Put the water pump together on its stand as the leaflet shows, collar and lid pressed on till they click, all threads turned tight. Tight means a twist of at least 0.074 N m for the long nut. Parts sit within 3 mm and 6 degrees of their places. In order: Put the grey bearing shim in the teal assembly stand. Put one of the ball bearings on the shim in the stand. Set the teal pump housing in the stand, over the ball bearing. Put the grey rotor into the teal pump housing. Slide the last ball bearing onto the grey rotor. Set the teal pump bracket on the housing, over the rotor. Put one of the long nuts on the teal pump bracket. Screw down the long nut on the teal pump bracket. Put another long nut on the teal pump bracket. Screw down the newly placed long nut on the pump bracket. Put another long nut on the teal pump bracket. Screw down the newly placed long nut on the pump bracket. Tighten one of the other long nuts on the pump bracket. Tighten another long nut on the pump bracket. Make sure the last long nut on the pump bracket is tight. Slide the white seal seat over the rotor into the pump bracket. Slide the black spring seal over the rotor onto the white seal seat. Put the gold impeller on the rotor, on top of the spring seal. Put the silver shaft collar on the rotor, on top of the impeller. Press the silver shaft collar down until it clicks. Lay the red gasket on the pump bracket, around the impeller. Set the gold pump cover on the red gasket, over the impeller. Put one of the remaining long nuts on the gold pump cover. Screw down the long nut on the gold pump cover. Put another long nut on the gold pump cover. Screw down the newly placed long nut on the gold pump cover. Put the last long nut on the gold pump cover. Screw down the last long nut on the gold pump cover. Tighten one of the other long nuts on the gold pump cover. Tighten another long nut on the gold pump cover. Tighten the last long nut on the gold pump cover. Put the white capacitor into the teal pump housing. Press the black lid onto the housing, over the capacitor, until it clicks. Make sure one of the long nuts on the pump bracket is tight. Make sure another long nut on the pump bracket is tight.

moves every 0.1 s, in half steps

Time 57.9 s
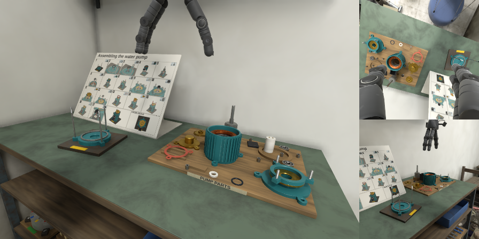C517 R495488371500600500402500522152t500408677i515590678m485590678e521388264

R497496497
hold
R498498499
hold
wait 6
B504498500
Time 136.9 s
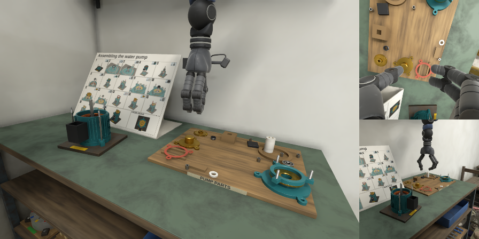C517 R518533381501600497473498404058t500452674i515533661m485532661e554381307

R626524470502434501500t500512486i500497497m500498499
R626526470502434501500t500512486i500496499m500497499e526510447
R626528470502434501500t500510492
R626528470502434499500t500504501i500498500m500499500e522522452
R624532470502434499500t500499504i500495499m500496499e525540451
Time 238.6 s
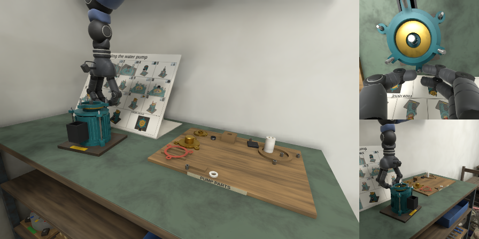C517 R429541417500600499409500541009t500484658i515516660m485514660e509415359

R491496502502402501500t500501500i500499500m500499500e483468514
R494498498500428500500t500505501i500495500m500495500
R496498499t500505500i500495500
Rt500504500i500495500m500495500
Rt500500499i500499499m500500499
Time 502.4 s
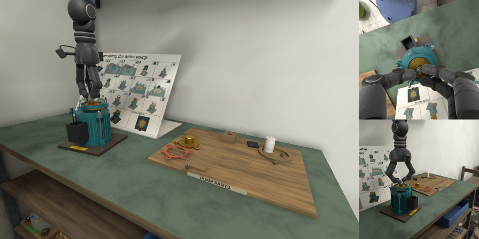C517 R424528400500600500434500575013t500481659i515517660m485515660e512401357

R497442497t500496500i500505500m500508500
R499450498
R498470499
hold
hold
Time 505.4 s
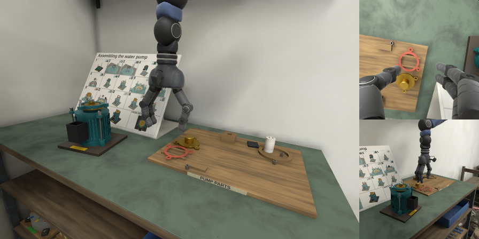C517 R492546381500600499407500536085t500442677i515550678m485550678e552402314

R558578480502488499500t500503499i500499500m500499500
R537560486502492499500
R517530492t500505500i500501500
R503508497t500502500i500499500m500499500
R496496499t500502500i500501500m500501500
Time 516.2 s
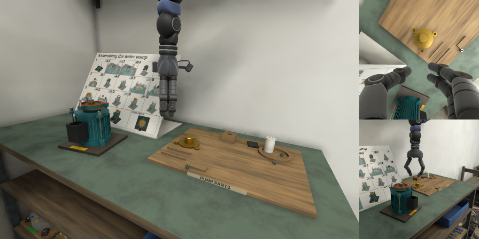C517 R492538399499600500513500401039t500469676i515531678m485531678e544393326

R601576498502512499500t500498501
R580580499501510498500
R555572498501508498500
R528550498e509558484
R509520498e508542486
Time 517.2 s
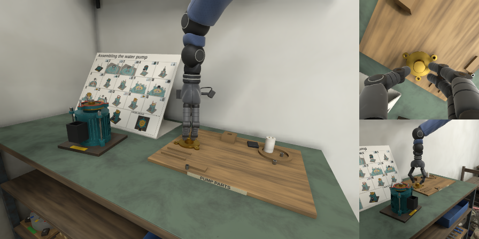C517 R511558399500600500505500400041t500468677i515531678m485531678e549409319

R510528501500502500500
R502518499
R496506499
hold
hold
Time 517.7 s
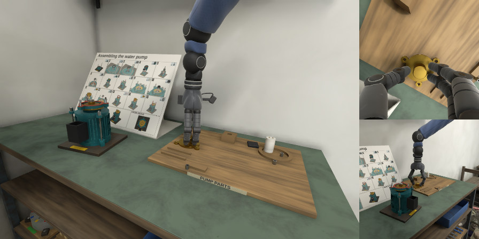C517 R511562400500600500504500400041t500468677i515531678m485531678e548412320

Rt500505500i500495500m500495500
hold
Rt500505500i500495500m500495500
Rt500505500i500495500m500495500
Rt500505500i500495500m500495500
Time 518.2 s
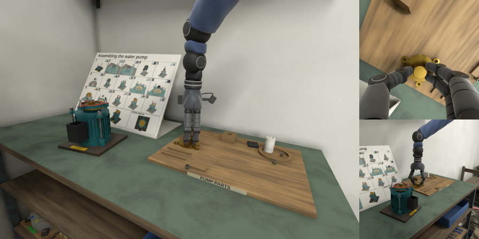C517 R511562400500600500504500400027t500474677i515524678m485524678e548412320

Rt500502500i500495500m500495500
Ri500499500m500499500
Rt500507498i500496499m500496499
Rt500512495i500493497m500493497
Rt500515494i500490496m500490496
R499494498t500514495
R499488498i500490497m500490497
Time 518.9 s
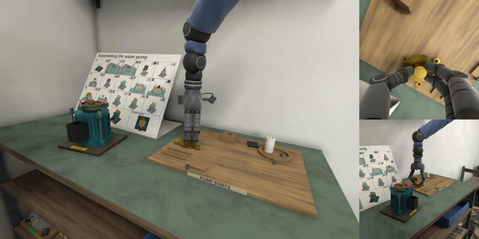C517 R512562400500600500504500400023t500477676i515523678m485522678e548412320

R497480497
R496472499
R498468499
R498464499
R499468498
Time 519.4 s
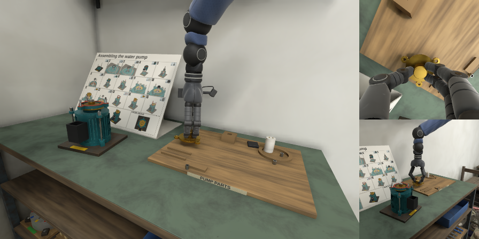C517 R511556400500600500504500400023t500477676i515523678m485523678e550409318

hold
hold
hold
R471472500500508500500
R442446499500516500500
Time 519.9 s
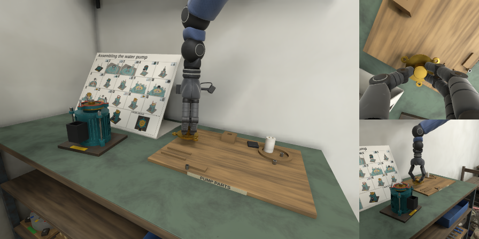C517 R508552400499600500500500400023t500477676i515523678m485523678e550407318

R416426500501522498500e487474521
R398420499500528500500
R389414503500532500500
R385416501498532499500
R385418501498532499500e465468548
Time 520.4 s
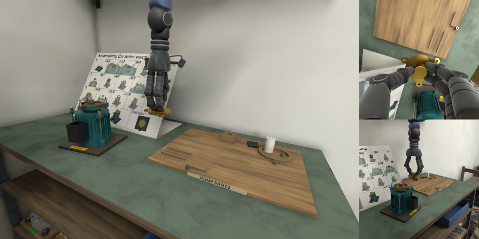C517 R480531400500600501473501404023t500477676i515523678m485523678e545400325

R383420501498532501500e460468551
R383422501498532501500e458472550
R379428500500534500500e448478557
R375444500500536500500e440482563
R368464501498536501500e419466576
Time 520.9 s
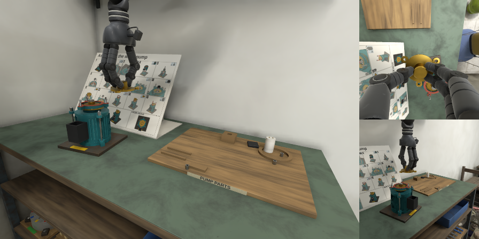C517 R448514400500600501444501417023t500477676i515523678m485523678e532392340

R369494499498536501500e413480576
R377510501500534500500e417508569
R409528498500526500500e442532549
R444528498499516502500e464532529
R476518497
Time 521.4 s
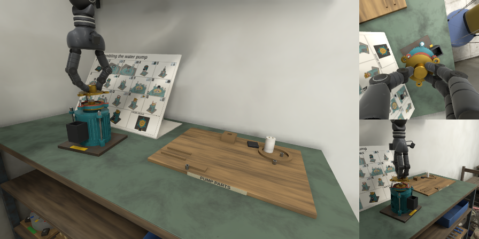C517 R424520401500600499426500433023t500477676i515523678m485523678e513393356

hold
R499494498502500501500
hold
hold
hold
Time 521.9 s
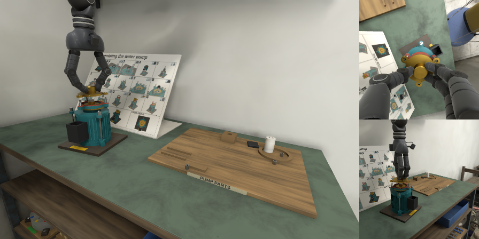C517 R424520401500600500426500433023t500477676i515523678m485523678e512394357

hold
R499502496500498500500
R500510494
R499512496
R499508498
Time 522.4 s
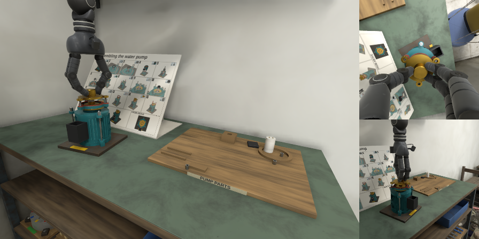C517 R424523400500600500426500432023t500477676i515523678m485523678e513396357

R496502499
R496498499
hold
hold
Ri500489496m500489497
hold
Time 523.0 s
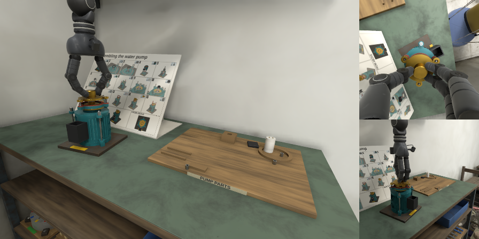C517 R424524400500600500426500432023t500477676i515523678m485522678e513396357

R497494497
hold
hold
hold
R499510498
R499522498
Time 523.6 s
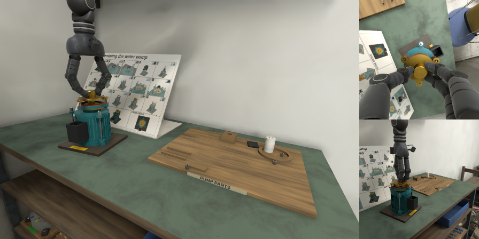C517 R424524400500600500426500432023t500477676i515523678m485522678e512397357

R499518498
hold
hold
R497496497t500510497i500492497m500492497
Rt500503499i500497499m500497499
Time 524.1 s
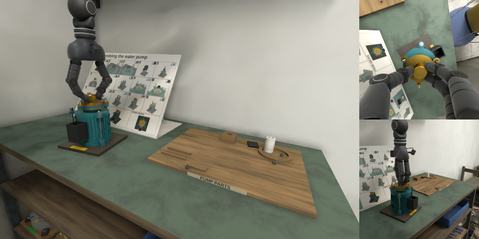C517 R424527400500600500426500432023t500477676i515523678m485522678e512399357

Rt500499500i500501500m500501500
Rt500498500i500502500m500502500
Rt500497500i500504500m500504500
Rt500496500i500504500m500505500
Rt500494500i500505500m500507500
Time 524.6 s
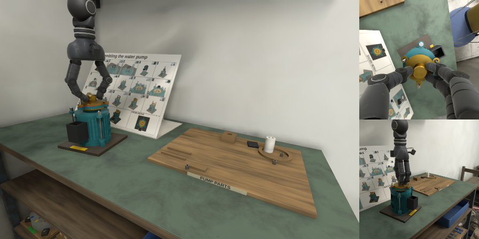C517 R424527400500600500426500432031t500473677i515526678m485526678e512399357

Rm500505500
hold
hold
R496494499i500501500
R496468499
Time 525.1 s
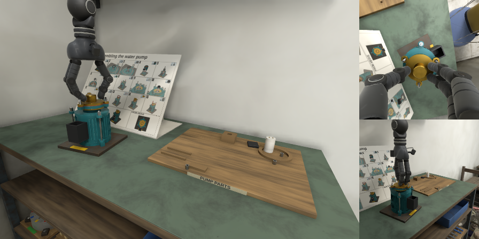C517 R424526400500600500426500432040t500468677i515530678m485531678e512399357

R498444499e504464495
R499454498
hold
hold
hold
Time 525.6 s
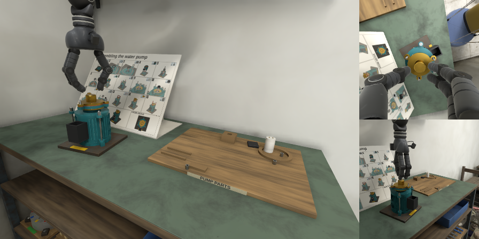C517 R424519400500600500426500432040t500468677i515530678m485531678e513393356

hold
hold
Rt500491503i500509503m500508503
Rt500472506i500528506m500526505
Rt500453502i500541503m500547502
